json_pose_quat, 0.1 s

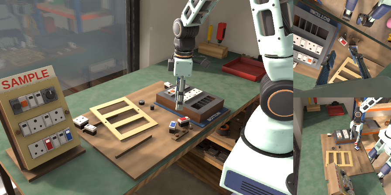R 370 -119 119, 1 -1 -100, -51 86 -1, 54. Base. Camera -5 668 611, 48 -73 -49, -83 -56 2
{"arm": {"position": [0.370, -0.119, 0.119], "rotation": [0.002, -0.267, 0.964, -0.004], "gripper": 0.054}, "base": [0.000, 0.000, 0.000]}

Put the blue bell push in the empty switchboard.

{"arm": {"position": [0.366, -0.079, 0.112], "rotation": [0.000, -0.185, 0.983, 0.000]}}
